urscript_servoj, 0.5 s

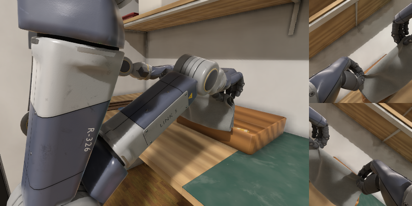R joints 32 -9 -39 126 9 -43 -14, 485 -109 954, 63 15 -77, 74 18 64, 1, tips 16 41 122, 21 57 124, 4 58 125, -13 54 122, -27 57 109. L joints 29 -8 -42 125 0 -41 -6, 486 86 953, 63 -15 -76, -74 18 -65, 0, tips 16 -42 122, 21 -57 125, 4 -56 124, -13 -53 121, -28 -55 109. Torso joints 553. Base. Camera 25 -390 1070, 56 78 -27, 81 -58 1
servoj([0.5641, -0.1610, -0.6747, 2.1936, 0.1622, -0.7422, -0.2504]) # right
rq_move(252) # right
set_thumb([0.016, 0.041, 0.122]) # right
set_index([0.021, 0.057, 0.124]) # right
set_middle([0.004, 0.058, 0.125]) # right
set_ring([-0.013, 0.054, 0.122]) # right
set_little([-0.027, 0.057, 0.109]) # right
servoj([0.5110, -0.1459, -0.7336, 2.1740, 0.0028, -0.7163, -0.1028]) # left
rq_move(255) # left
set_thumb([0.016, -0.042, 0.122]) # left
set_index([0.021, -0.057, 0.125]) # left
set_middle([0.004, -0.056, 0.124]) # left
set_ring([-0.013, -0.053, 0.121]) # left
set_little([-0.028, -0.055, 0.109]) # left
set_torso([0.553])
set_base([0.000, 0.000, 0.0000])

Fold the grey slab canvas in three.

servoj([0.5640, -0.1621, -0.6747, 2.1938, 0.1621, -0.7418, -0.2512]) # right
rq_move(255) # right
set_thumb([0.016, 0.046, 0.120]) # right
set_index([0.021, 0.055, 0.123]) # right
set_middle([0.004, 0.056, 0.124]) # right
servoj([0.5111, -0.1469, -0.7331, 2.1745, 0.0034, -0.7159, -0.1039]) # left
set_thumb([0.017, -0.048, 0.120]) # left
set_index([0.021, -0.053, 0.123]) # left
set_middle([0.004, -0.055, 0.123]) # left
set_base([0.000, 0.000, 0.0004])
